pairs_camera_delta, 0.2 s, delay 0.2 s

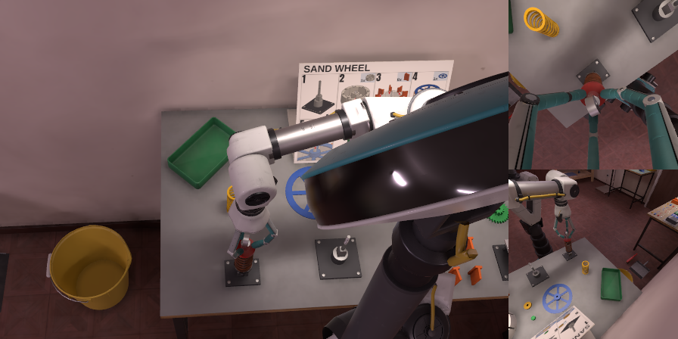R -20 170 1308, -6 50 86, 44 79 -43, 26, tips 0 -19 199, 17 10 199, -17 10 199. Base. Camera 1415, 6 -50 -87

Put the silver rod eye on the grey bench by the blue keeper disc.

position x=+0 y=+0 z=+0 rotation rx=-3.3 ry=+28.8 rz=+49.9 grip=-1 thumb thumb_x=+0 thumb_y=+1 thumb_z=+0 index index_x=+0 index_y=+0 index_z=+0 middle middle_x=+0 middle_y=+0 middle_z=+0 | base forward=+0 left=+0 turn_left=+0.0
